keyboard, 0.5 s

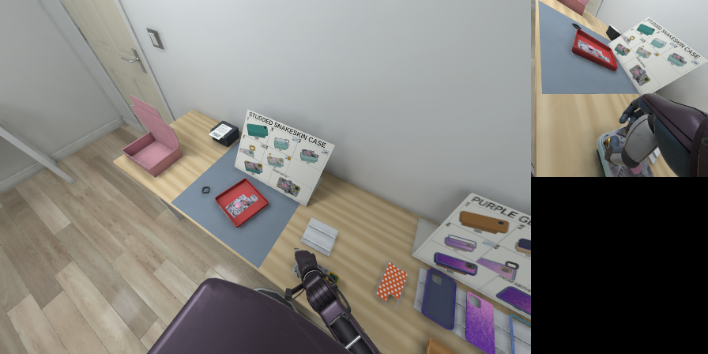R 112 715 147, -5 100 6, -6 -6 100, 13, tips 15 21 91, 14 57 92, 6 36 62, -8 34 56, -18 32 50. Base. Camera 771, 0 80 60, 100 0 0

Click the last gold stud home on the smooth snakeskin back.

> d2 f14 s10 x1 thumb 0 2 -1
